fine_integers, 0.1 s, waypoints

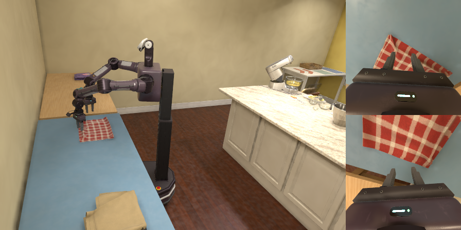R 570 -137 892, 0 0 -100, 74 67 0, 44. L 579 189 892, 0 0 -100, 68 -74 0, 44. Base. Camera 101 1926 1846, -13 -90 -42, -99 10 8
56957,-13652,89179,12672,28741,47,4371,57893,18942,89201,29277,11384,44,4368,0,0,0

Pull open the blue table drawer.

56997,-13680,89141,12548,28772,-51,4371,57904,18891,89159,29223,11435,15,4368,-2148,7665,-1782
